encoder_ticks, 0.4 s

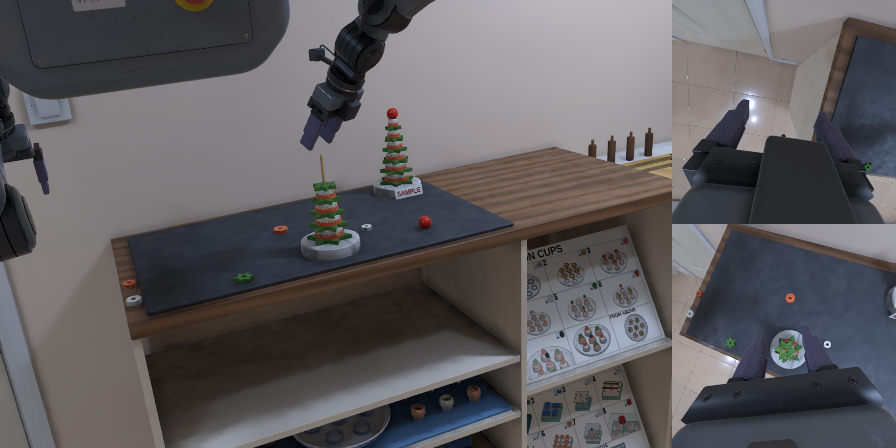R joints 42 95 -73 133 -28 -17 -96, 383 -333 237, 50 29 -82, 50 -86 0, 48. L joints 9 -5 4 111 -18 -103 13, 511 227 210, 29 0 -96, 0 -100 0, 94. Torso joints 684. Base. Camera -824 73 513, 89 -31 -34, -36 -93 -10
2528,3133,1222,3567,1733,1858,951,48,2152,1996,2089,3311,1847,873,2197,94,684,0,0,2048

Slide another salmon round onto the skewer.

2557,2921,1265,3334,1616,1979,772,48,2151,1995,2090,3311,1847,873,2197,94,684,0,0,2048
